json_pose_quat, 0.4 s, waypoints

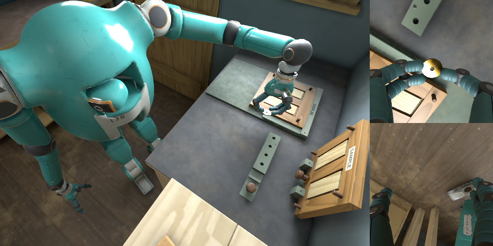R -34 -403 358, 23 4 -97, -78 61 -16, 126, tips 0 -75 146, 12 74 147, -12 74 147. L 479 386 921, 9 -16 -98, -77 -64 3, 23, tips 0 22 130, 12 -19 131, -12 -16 130. Base. Camera 540 -123 1461, -39 39 -83, 72 70 -1
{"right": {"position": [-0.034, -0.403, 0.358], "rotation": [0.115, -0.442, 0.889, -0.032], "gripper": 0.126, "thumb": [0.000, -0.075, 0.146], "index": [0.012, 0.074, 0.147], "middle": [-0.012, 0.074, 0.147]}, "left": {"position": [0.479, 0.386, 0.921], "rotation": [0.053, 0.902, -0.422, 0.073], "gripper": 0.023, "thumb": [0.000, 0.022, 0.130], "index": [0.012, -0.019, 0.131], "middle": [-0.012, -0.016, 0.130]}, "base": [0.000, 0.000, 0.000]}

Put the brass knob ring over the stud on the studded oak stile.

{"left": {"position": [0.415, 0.505, 0.921], "rotation": [0.008, 0.968, -0.252, 0.006], "gripper": 0.008, "thumb": [0.000, 0.016, 0.127], "index": [0.012, -0.013, 0.128], "middle": [-0.012, -0.013, 0.128]}}
